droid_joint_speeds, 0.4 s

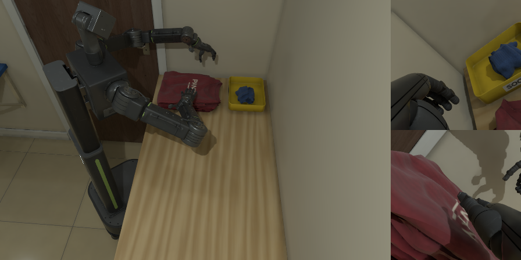R joints 59 51 -95 115 8 -27 60, 468 -64 58, 24 25 -94, 65 68 34, 25, tips 46 87 63, 22 121 81, 4 128 86, -15 123 81, -33 101 74. L joints 74 20 -69 67 56 -57 20, 690 49 197, 9 -4 -99, -89 44 -10, 61, tips 13 -2 104, 18 -76 106, 3 -76 105, -11 -77 103, -23 -78 91. Torso joints 748. Base. Camera -215 -1098 1265, 38 53 -76, 82 -58 1

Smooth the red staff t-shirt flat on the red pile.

[0.04, 0.01, -0.02, -0.04, 0.06, 0.05, -0.04, 0.69, 0.000, 0.000, 0.000, 0.000, 0.000, 0.000, 0.000, 0.000, 0.000, 0.000, 0.000, 0.000, 0.000, 0.000, 0.000, 0.00, 0.00, 0.00, 0.00, 0.00, 0.00, 0.00, 0.24, 0.000, 0.000, 0.000, 0.000, 0.000, 0.000, 0.000, 0.000, 0.000, 0.000, 0.000, 0.000, 0.000, 0.000, 0.000, 0.000, 0.000, 0.000, 0.000]
